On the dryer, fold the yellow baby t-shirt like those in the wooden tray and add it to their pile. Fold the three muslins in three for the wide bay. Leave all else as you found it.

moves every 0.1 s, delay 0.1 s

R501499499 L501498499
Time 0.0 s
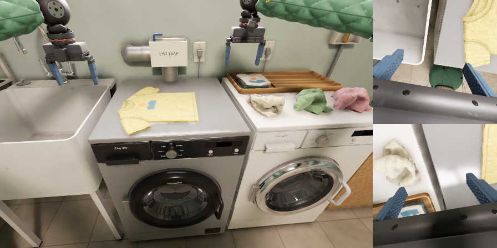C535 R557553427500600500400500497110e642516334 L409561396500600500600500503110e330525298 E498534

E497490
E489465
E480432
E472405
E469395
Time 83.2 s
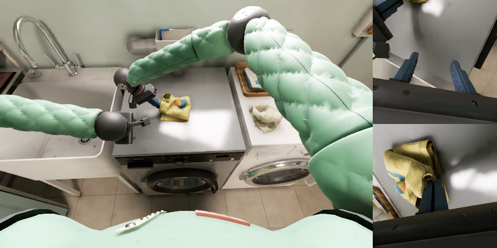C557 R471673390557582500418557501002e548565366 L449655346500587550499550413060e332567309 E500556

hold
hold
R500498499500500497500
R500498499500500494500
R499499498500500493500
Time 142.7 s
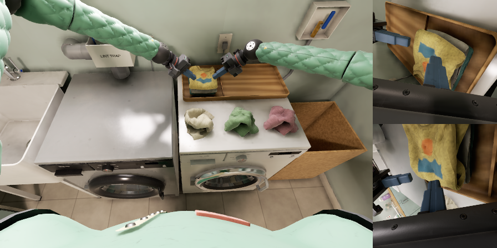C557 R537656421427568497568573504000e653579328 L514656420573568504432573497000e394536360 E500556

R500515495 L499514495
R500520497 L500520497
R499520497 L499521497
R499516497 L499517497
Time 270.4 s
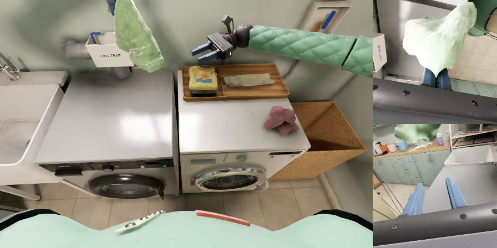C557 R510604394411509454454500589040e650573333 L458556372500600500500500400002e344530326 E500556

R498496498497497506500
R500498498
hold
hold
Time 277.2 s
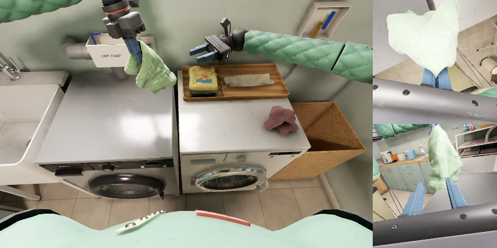C557 R509604393413500450450500587040e647577334 L465591370523595480585471456002e340548323 E500556

L502499498495482498500
L502498498494483499500
L501497499493484500500e501500502
L501497499491484501500
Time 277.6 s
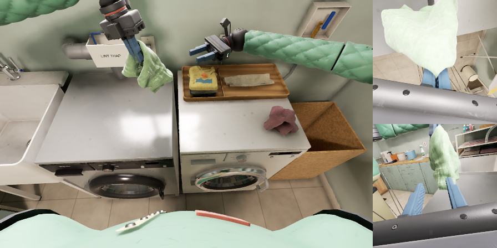C557 R509604393413500450450500587040e647577334 L466591370529593478592467481002e339549322 E500556

L500497499491485501500
L500497499490486501500
L499495500490486501500
L499495501490486501500
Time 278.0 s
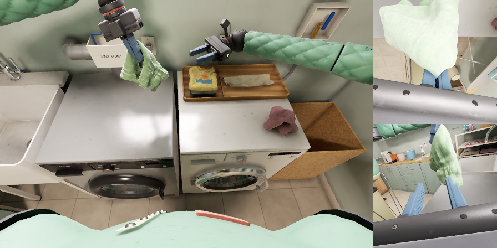C557 R509605393413500450450500587040e647577334 L465591370533590472594467505002e338549321 E500556

L498495502491485502500
L498494502491485502500
Re493503505 L498494502490486501500e502498503
L498494502490486501500
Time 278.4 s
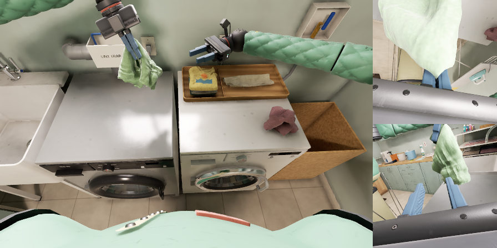C557 R509605393413500450450500587040e647577334 L464589372537587467591472529002e338549320 E500556

L498494503491486501500
L498494503491486502500
L498494503490485502500
L498494502490485501500
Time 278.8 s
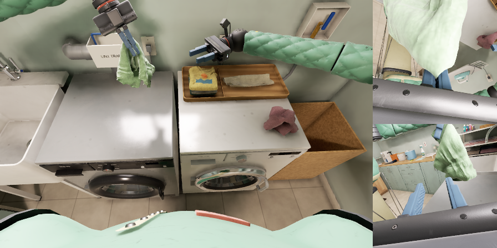C557 R509604393413500450450500587040e647577334 L463587373542583464585478548002e337548320 E500556

L498495502491486501500
L498495502491486501500
L500495502490485502500
L500495501490485502500
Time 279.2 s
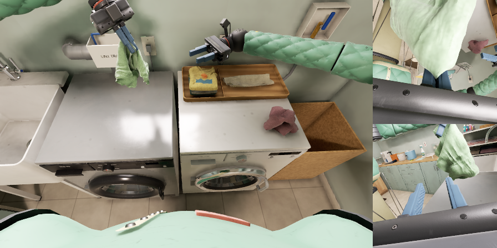C557 R509604393413500450450500587040e647577334 L462586375548579462573488567002e336548318 E500556

L501496500490486501500e501499501
L501497500491487501500
L501497499494491501500
hold
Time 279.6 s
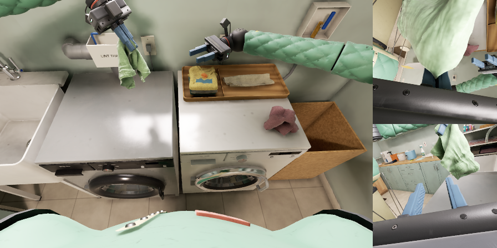C557 R509604393413500450450500587040e647577334 L462584375555574461558500582002e334546316 E500556

hold
hold
hold
hold
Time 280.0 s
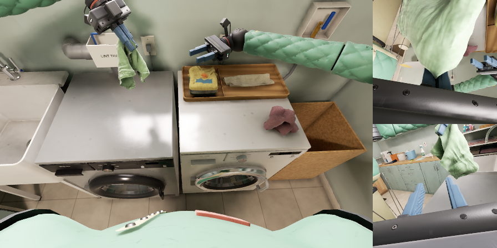C557 R509604393413500450450500587040e647577334 L462584375555574462557500582002e334547316 E500556

L502499500
hold
hold
hold
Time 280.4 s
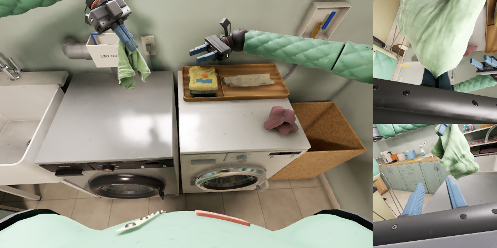C557 R509604393413500450450500587040e647577334 L462584376555574461558500582002e334547316 E500556

hold
hold
hold
hold
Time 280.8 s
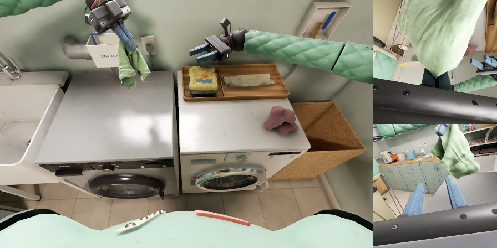C557 R509604393413500450450500587040e647577334 L462584376555574462558500582002e334547316 E500556

hold
hold
hold
R500499499500502501500 L503497498500497500500
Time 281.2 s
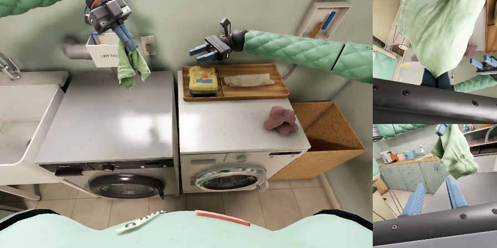C557 R509604393413500450450500587040e647577334 L462584376555574462558500582002e334547316 E500556

R499499498501505502500 L505496498500495500500
R498500497502506503500 L506495498500494500500
R497500496502506503500 L507495498500493500500
R496502494501506503500 L508495498501492500500
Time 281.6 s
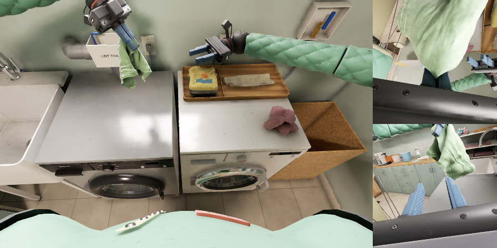C557 R508604393410498456456497590040e649579332 L464583375557574465552500586002e334546315 E500556

R495503494501506503500 L508495497501492500500
R494503493501505504500 L509494497500492500500
R493504492501505504500 L509493498500491500500
R492505491501506503500 L509494498500490500500
